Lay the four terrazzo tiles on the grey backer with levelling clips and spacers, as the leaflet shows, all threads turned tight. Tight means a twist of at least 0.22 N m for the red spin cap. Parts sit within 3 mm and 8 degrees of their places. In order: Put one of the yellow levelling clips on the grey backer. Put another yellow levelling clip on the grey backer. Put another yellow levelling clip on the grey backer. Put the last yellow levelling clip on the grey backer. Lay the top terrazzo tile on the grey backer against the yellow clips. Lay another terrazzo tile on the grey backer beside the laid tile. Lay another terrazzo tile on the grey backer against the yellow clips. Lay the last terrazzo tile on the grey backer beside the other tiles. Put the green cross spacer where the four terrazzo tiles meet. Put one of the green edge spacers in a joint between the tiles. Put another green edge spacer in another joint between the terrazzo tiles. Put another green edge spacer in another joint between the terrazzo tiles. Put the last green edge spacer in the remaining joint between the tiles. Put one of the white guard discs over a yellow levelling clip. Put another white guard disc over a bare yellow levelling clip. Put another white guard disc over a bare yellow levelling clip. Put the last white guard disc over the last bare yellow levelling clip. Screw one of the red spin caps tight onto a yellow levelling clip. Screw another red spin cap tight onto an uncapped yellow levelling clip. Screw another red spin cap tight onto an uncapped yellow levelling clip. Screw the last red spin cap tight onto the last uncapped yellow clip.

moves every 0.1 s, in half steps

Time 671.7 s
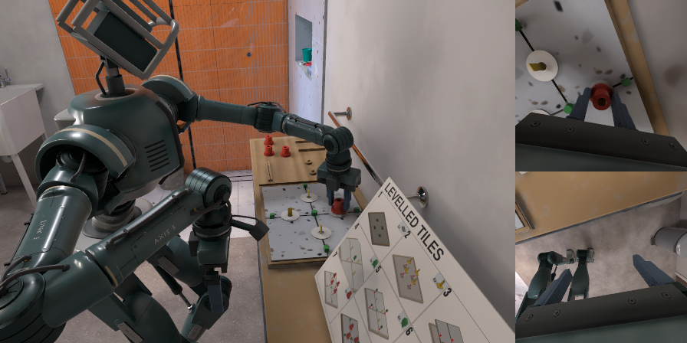C527 R474629379497600499501499400110e423585328 L551647473507599512586501449037e503595527

L499500502500408500500e503504475
L498500499500414500480
L500500500500444500500
L500502500500476500500
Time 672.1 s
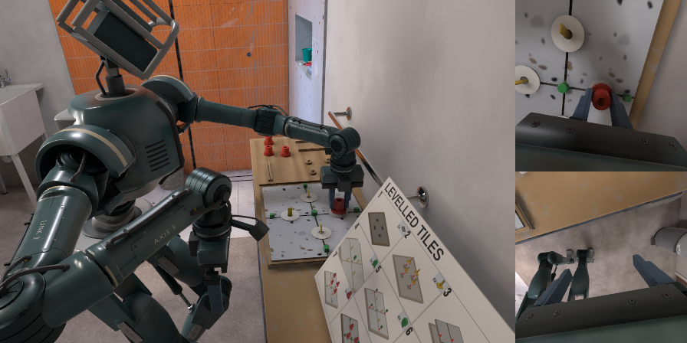C527 R474629379497600499501499400110e423585328 L551647473499599515600500503027e504596522

L500500500
hold
hold
hold
hold
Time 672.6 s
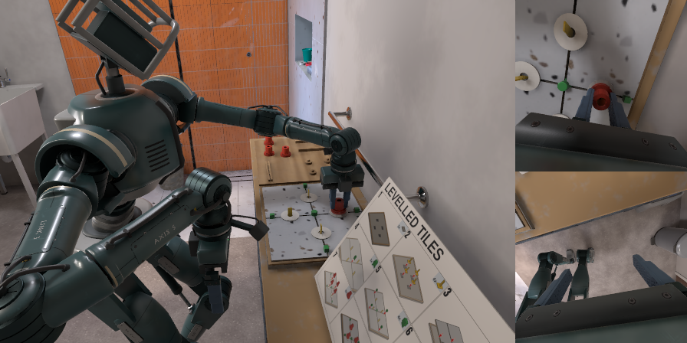C527 R474629379497600499501499400110e423585328 L551647473499599515600500506026e504596522

L500500500500538500500
L502500501500576500500e501490520
L502500501500596500500
L500500500500596500500
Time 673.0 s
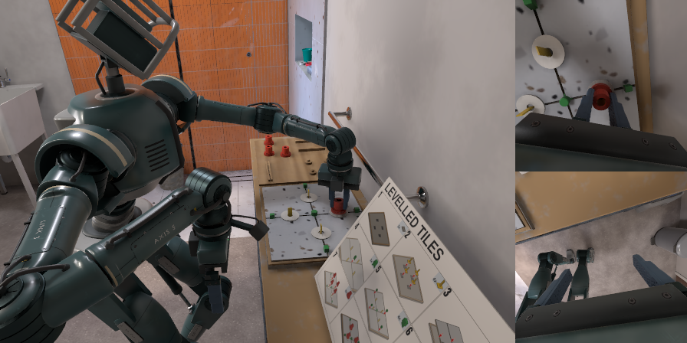C527 R474629379497600499501499400110e423585328 L551647473506599513589500455026e504595526

L500500500500594500500
L500500500502596501500
L500500500502596501500e499488526
L500500500503596500500
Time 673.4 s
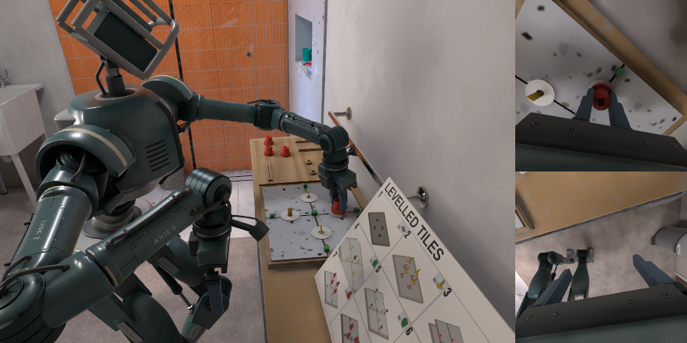C527 R474629379497600499501499400110e423585328 L552647473512599506541500409026e503594531

L500500500500596500500
L500500500500596500500
L498500499500596500500
L498500499503594500500e497488518
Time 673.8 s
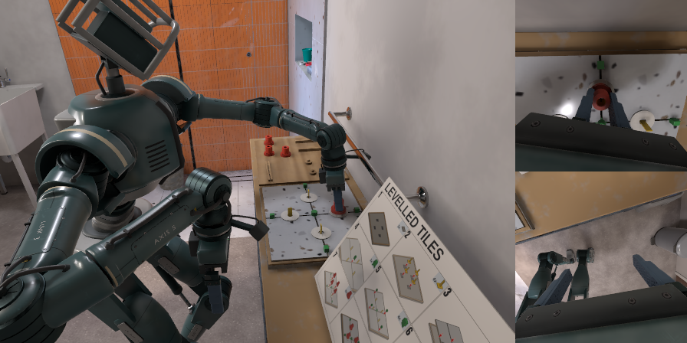C527 R475629379497600499501499400110e423585328 L552647472513599496473500404026e502593536

L498500499503594500500
L498500499501596498500
L499500502500596500500
L499500502500596500500
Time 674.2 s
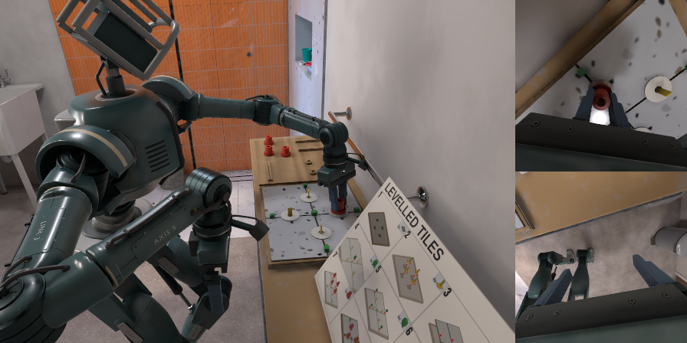C527 R475629379497600499501499400110e423585328 L551647472507599488418499443026e502592538

L499500502503596500500
L499500502502596497500
L499500502501596498500e505492486
L499500502501590498511
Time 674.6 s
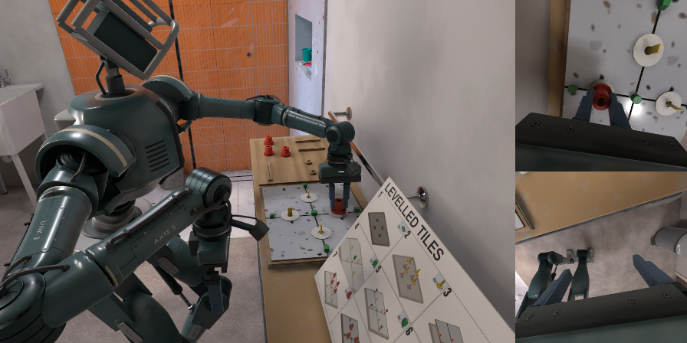C527 R475629379497600499501499400110e423585328 L551647472499599486400499500026e502592537

L499500502501556498500
L500500500501512498500
L501498498500462500500
L503498500500426500500
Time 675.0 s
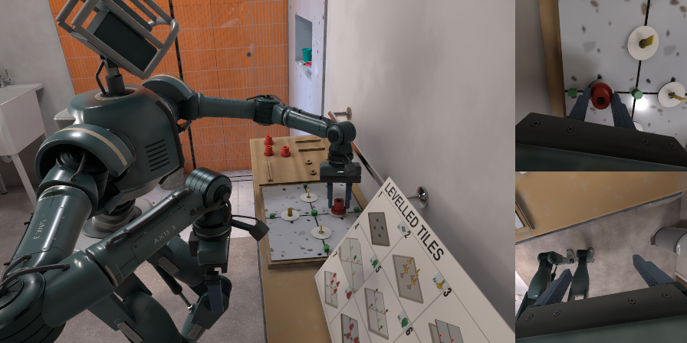C527 R474629379497600499502499400110e423584328 L551647472499599486400500506037e502591536

L502500501499408502500e498500513
L502500501499406502500
L500500500500406500500
L500500500500406500500
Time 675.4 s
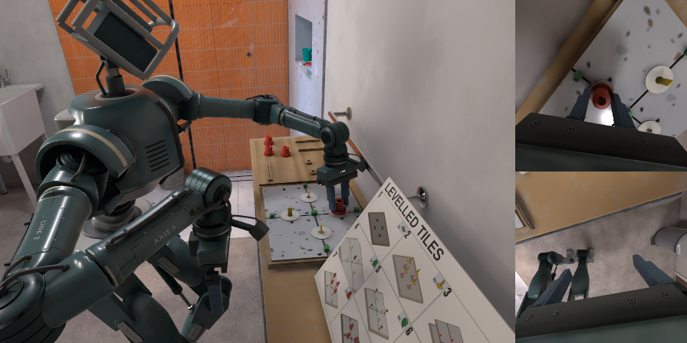C527 R474629379497600499501499400110e423585328 L551647472508599489418500442037e502592538

L502500501499404502500
L502500501499406502500e504496491
L500502500499406502500
L500500500499404502500
